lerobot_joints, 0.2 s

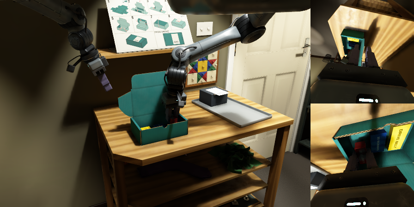R joints 49 18 -93 84 -58 -48 144, 408 -43 868, 24 -1 -97, 3 100 -1, 25. L joints 78 51 -101 97 -56 5 43, 473 216 1033, -1 -36 -93, 100 -2 0, 22. Torso joints 774. Base. Camera -427 384 1308, 86 -36 -37, -40 -92 -3
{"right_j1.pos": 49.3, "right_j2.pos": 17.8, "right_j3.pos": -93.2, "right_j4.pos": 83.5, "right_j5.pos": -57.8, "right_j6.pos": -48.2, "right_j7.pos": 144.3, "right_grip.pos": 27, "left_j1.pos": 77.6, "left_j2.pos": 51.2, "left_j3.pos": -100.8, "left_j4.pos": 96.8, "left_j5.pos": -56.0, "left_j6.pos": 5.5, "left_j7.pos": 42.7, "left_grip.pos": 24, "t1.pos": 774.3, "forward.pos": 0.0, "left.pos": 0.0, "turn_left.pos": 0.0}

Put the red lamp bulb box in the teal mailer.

{"right_j1.pos": 48.3, "right_j2.pos": 16.8, "right_j3.pos": -95.8, "right_j4.pos": 79.5, "right_j5.pos": -51.4, "right_j6.pos": -46.9, "right_j7.pos": 140.0, "right_grip.pos": 0, "left_j1.pos": 77.6, "left_j2.pos": 51.2, "left_j3.pos": -100.8, "left_j4.pos": 96.7, "left_j5.pos": -56.0, "left_j6.pos": 5.5, "left_j7.pos": 42.6, "left_grip.pos": 24, "t1.pos": 774.6, "forward.pos": 0.0, "left.pos": -0.2, "turn_left.pos": 0.0}
